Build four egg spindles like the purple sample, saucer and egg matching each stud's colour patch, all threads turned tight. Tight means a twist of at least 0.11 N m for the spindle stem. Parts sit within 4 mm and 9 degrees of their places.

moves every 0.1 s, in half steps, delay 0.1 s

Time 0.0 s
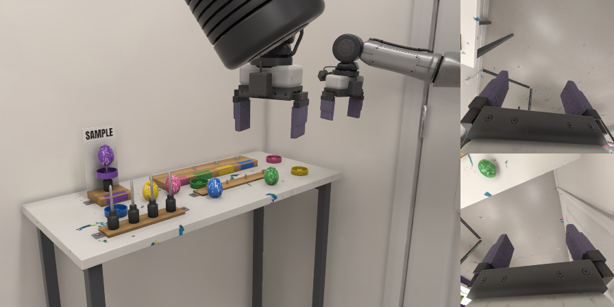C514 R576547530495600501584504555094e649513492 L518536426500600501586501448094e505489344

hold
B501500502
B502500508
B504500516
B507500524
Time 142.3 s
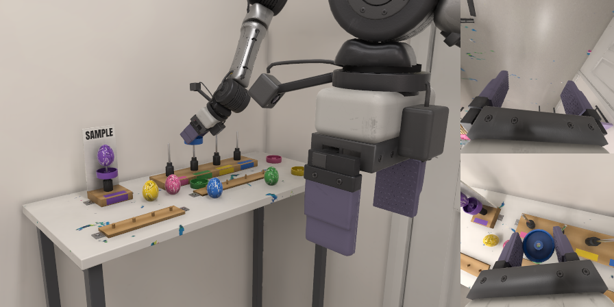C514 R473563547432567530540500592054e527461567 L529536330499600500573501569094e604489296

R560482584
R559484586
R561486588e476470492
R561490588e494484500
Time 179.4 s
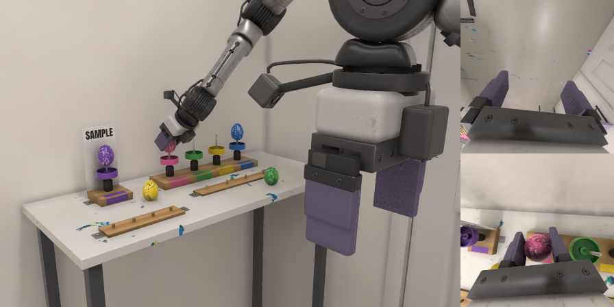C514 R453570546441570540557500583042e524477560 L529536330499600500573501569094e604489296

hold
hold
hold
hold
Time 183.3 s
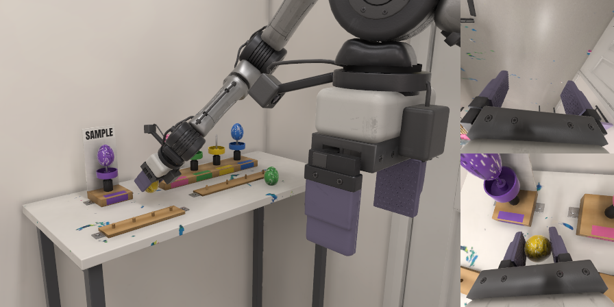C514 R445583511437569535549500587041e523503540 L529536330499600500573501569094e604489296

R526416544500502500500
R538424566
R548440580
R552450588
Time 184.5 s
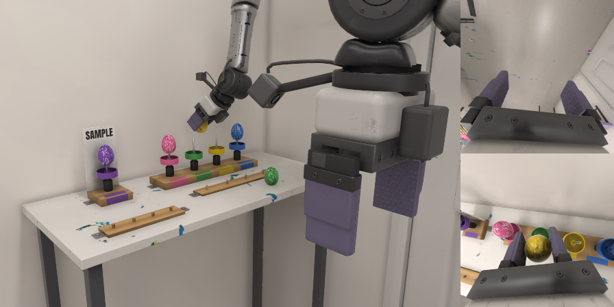C514 R478557563438569536551500586041e517446564 L529536330499600500573501569094e604489296

R549510577501502499500
R537518558
R520514531500502500500
hold
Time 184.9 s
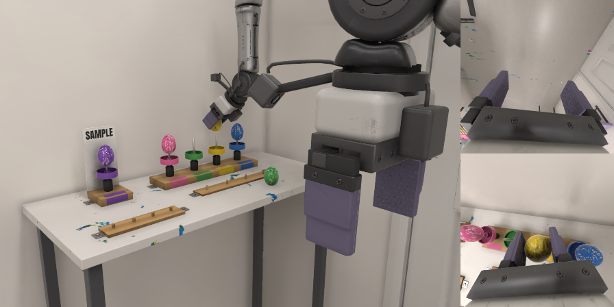C514 R486560576438569537551500586041e517446564 L529536330499600500573501569094e604489296

hold
hold
R500500500
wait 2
R499500499
hold
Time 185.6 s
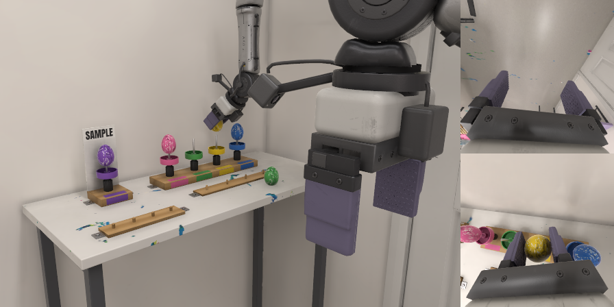C514 R486560576438569537552500586041e518446564 L529536330499600500573501569094e604489296

hold
hold
R500510500
R500518500
R500520500
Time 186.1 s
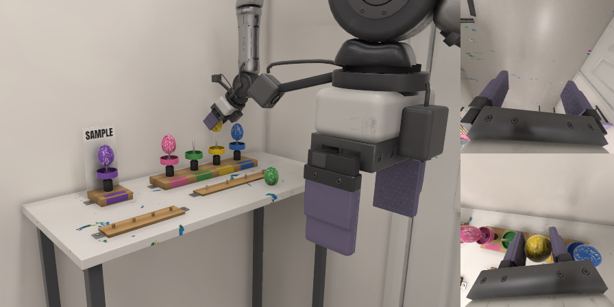C514 R486561576438569537552500586041e518447565 L529536330499600500573501569094e604489296

R500518500
R500524500
R500530500
R500528500
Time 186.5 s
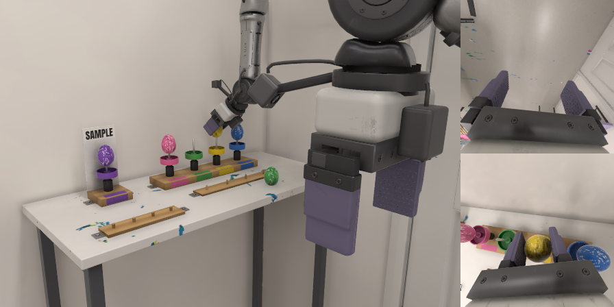C514 R486566576438569537552500586041e523454566 L529536330499600500573501569094e604489296

R500520500500500500513
R500510500
hold
hold
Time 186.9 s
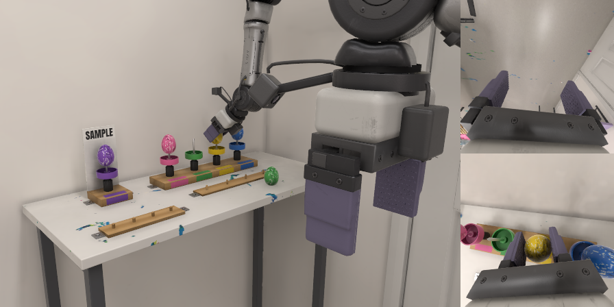C514 R486570576438569537552500586041e525457567 L529536330499600500573501569094e604489296

hold
hold
hold
hold
R523498484499506499500
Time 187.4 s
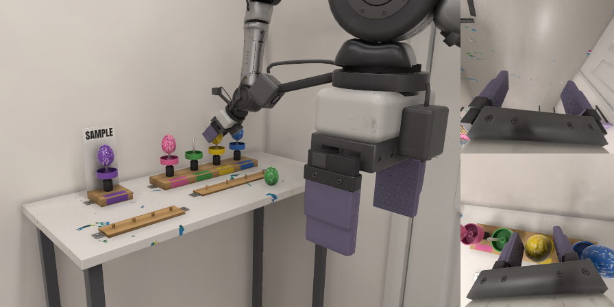C514 R486570576438569537552500586054e525457567 L529536330499600500573501569094e604489296

R548498464497512497500
R568500450496518496500
R574504444496522496500
R577508441496522496500
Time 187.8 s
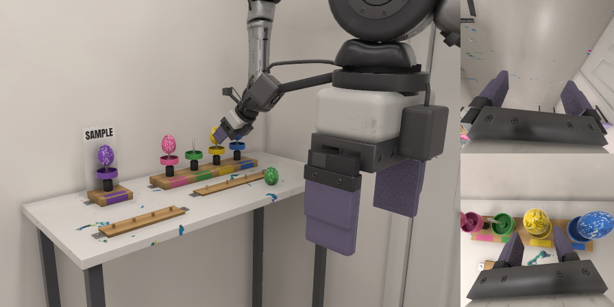C514 R499570566445572543562501579054e526457567 L529536330499600500573501569094e604489296

R578510440496522496503
R578510440497522497500
R575514440497524497500
R575518440497524497500
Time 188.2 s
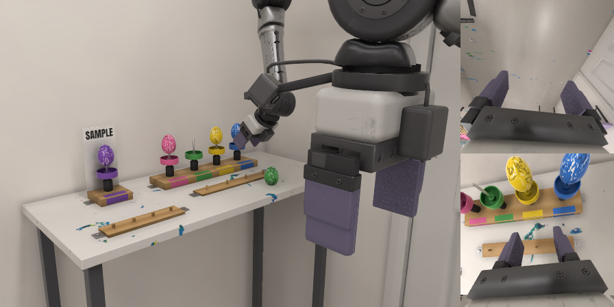C514 R513572555454574549573500568054e531462568 L529536330499600500573501569094e604489296

R571520444499522499503
R557526456499518499500
R538528468500514500500
R518516484
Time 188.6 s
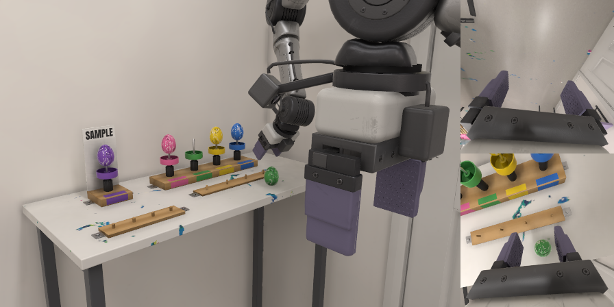C514 R527577544463575554582500557057e540474567 L529536330499600500573501569094e604489296

R506506495
hold
hold
R500526500499500499500
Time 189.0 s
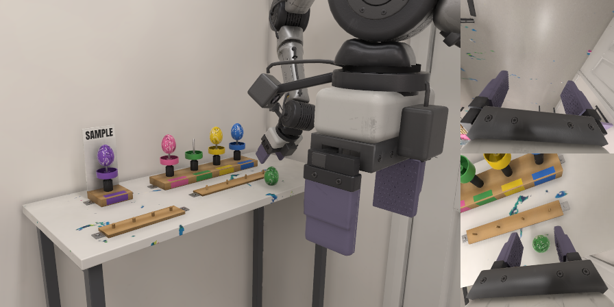C514 R529578543463575555583500555057e543478566 L529536330499600500573501569094e604489296

R499550501
R500558500
R500552500500500500493
R500542500
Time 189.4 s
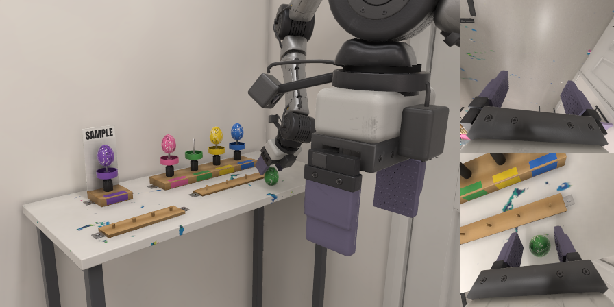C514 R528589543464575555584500555057e548486562 L529536330499600500573501569094e604489296

R501530499
R500516500
hold
hold
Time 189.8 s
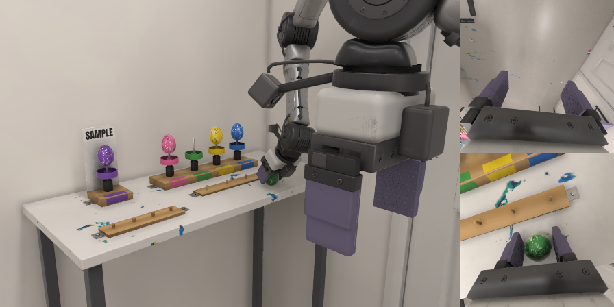C514 R529594543464575555583500555050e549489561 L529536330499600500573501569094e604489296

R500500500500500500487
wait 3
R500500500500500500495
hold
hold
R491474502
